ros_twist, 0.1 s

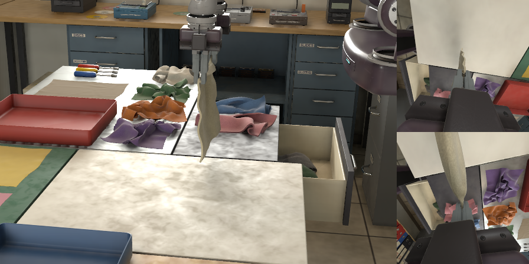R 494 -103 1057, -1 0 -100, 100 -2 -1, 5. L 502 101 1058, 0 -1 -100, 100 -2 0, 6. Base. Camera 339 1555 1456, 11 -93 -34, -99 -12 2

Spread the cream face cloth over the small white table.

right_twist: {linear: {x: 0.000, y: 0.000, z: 0.000}, angular: {x: 0.00, y: 0.00, z: 0.00}}
right_gripper: {position: 0.004}
left_twist: {linear: {x: 0.000, y: 0.000, z: 0.000}, angular: {x: 0.00, y: 0.00, z: 0.00}}
left_gripper: {position: 0.006}
cmd_vel: {linear: {x: 0.000, y: 0.000}, angular: {z: 0.00}}
